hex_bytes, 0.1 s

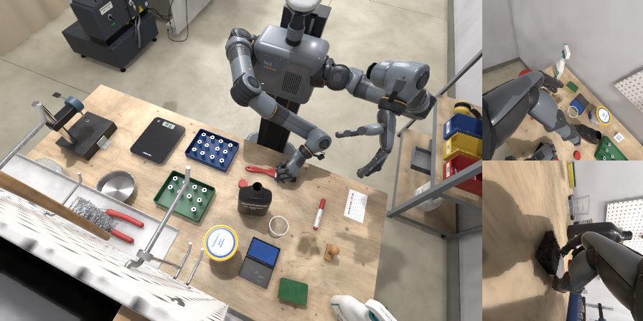R 193 926 473, -67 73 13, -30 -11 -95, 28, tips 14 14 123, 26 74 125, 6 44 72, -13 40 64. L 314 539 337, -77 60 -20, -50 -39 77, 96, tips 17 13 122, 29 -106 124, 6 -107 125, -18 -107 121. Camera 943, 3 87 50, 100 -4 0

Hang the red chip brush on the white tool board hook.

7ED8007EA800800800DE080580D7FE8007F17FF8008007F08008007F0800800800800800800000800800800800800800800800800800800800
